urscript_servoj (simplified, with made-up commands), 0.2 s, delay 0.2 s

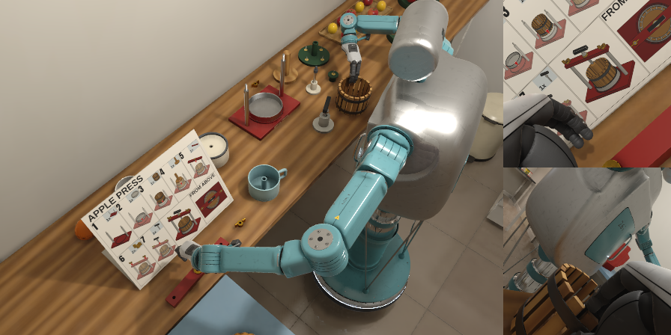R joints 33 69 -36 93 130 -100 -103, 306 -329 99, -20 35 -91, -45 80 40, 6, tips 15 34 124, 20 55 125, 5 55 126. L joints 19 88 -35 72 121 -37 -42, 427 619 64, 0 0 -100, -99 14 0, 62, tips 15 -8 124, 21 -85 125, 4 -85 125. Torso joints 337. Base. Camera 17 974 1221, 31 -52 -80, -87 -49 -2
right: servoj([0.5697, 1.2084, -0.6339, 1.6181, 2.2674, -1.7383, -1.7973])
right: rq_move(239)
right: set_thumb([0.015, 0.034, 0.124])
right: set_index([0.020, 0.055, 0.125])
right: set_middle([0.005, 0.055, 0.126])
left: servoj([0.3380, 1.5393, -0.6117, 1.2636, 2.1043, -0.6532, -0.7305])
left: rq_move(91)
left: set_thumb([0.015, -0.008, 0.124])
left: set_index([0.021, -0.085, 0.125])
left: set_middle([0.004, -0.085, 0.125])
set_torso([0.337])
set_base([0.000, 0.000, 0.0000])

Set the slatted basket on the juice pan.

right: servoj([0.4941, 1.4951, -0.5025, 1.8107, 2.5438, -1.5236, -1.6388])
right: rq_move(255)
right: set_thumb([0.016, 0.051, 0.118])
right: set_index([0.020, 0.044, 0.120])
right: set_middle([0.005, 0.048, 0.122])
left: servoj([0.3388, 1.5373, -0.6110, 1.2617, 2.1032, -0.6545, -0.7311])
